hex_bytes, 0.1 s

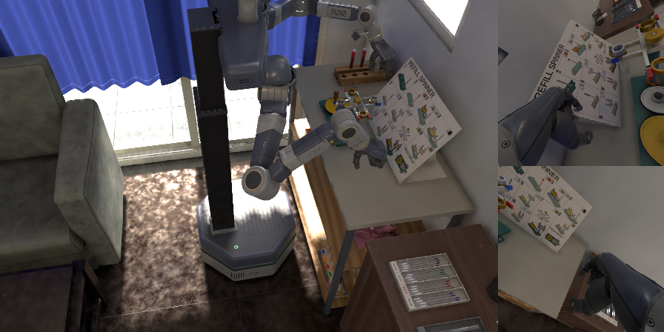R 363 1027 903, 0 100 0, 99 0 17, 33, tips 15 14 124, 15 79 125, 7 44 74, -10 40 66, -22 40 60. L 516 1075 1446, 1 100 0, -68 1 74, 30, tips 15 -16 124, 15 -78 126, 6 -44 74, -10 -40 66, -21 -40 59. Base. Camera 2069, -1 75 66, 100 2 0

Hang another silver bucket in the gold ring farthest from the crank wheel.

800800800800800800A9180080080080080080080080080080080080080080080070488C8537FF80179EB0C800800800800800800800800800800800800800800800800800800
